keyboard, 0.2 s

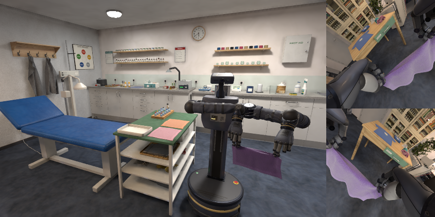R 437 453 922, -1 100 -2, -46 -2 -89, 0, tips 15 47 121, 25 55 125, 1 52 124, -10 43 56, -22 42 51. L 601 453 806, -1 100 -1, 70 2 71, 0, tips 19 -43 123, 21 -59 126, 7 -51 122, -10 -42 56, -22 -42 51. Base. Camera 625, 0 24 97, 100 1 0

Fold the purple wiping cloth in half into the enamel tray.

B 57 0 0.0
